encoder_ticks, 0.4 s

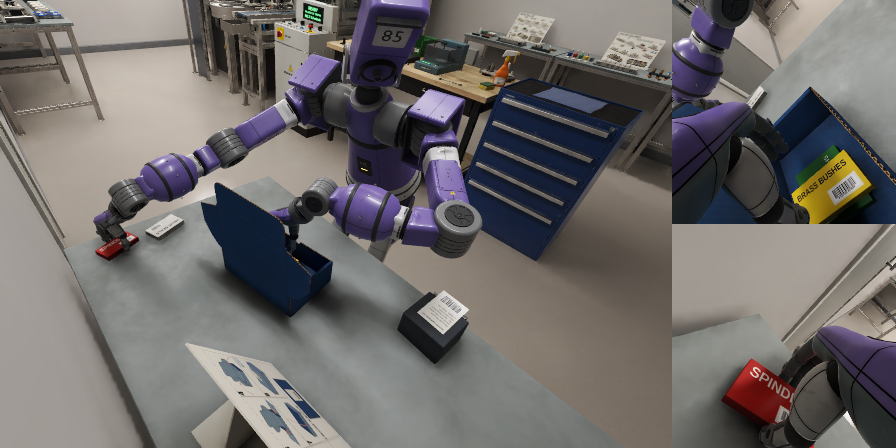R joints 89 24 -35 30 5 -77 80, 654 -447 15, 0 -1 -100, 20 -98 1, 45, tips 16 12 124, 21 72 125, 4 72 125, -12 71 122. L joints 103 39 -86 117 76 -52 -19, 437 -17 116, 23 -1 -97, 5 100 0, 63, tips 15 -8 125, 21 -86 126, 4 -85 125, -12 -86 122. Torso joints 412. Base. Camera 921 434 739, -67 -39 -63, -57 82 10
3057,2320,1644,2393,2108,1178,2953,45,16,12,124,21,72,125,4,72,125,-12,71,122,3224,2487,1071,3378,2914,1460,1834,63,15,-8,125,21,-86,126,4,-85,125,-12,-86,122,412,0,0,2048

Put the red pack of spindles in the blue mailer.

3074,2373,1618,2526,2156,1061,2937,30,17,37,120,20,58,122,4,64,123,-12,69,121,3224,2487,1071,3378,2915,1460,1833,63,15,-8,125,21,-86,126,4,-85,125,-13,-87,122,412,0,0,2048
